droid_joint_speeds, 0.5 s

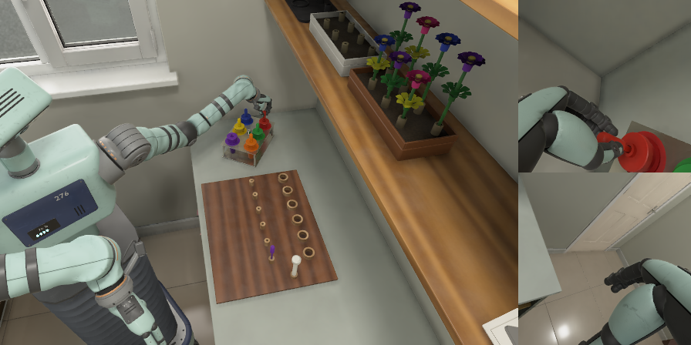R joints 126 34 -99 95 -115 79 -114, 480 38 364, 0 0 -100, 100 0 0, 81, tips 13 -10 103, 18 89 104, 3 90 105. L joints -24 47 90 64 49 -84 27, -86 856 148, -2 4 -100, 1 -100 -4, 6, tips 13 -30 104, 18 -48 105, 3 -50 105. Torso joints 339. Base. Camera 800 37 1096, -50 45 -74, 66 75 1

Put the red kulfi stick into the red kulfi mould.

[0.00, 0.00, 0.00, 0.00, 0.00, 0.00, 0.00, 0.00, 0.000, 0.000, 0.000, 0.000, 0.000, 0.000, 0.000, 0.000, 0.000, 0.01, -0.02, -0.02, -0.03, -0.02, 0.06, -0.02, 1.00, -0.002, 0.006, 0.002, 0.001, -0.004, 0.002, 0.000, 0.000, 0.000, 0.000, 0.000, 0.000, 0.000]
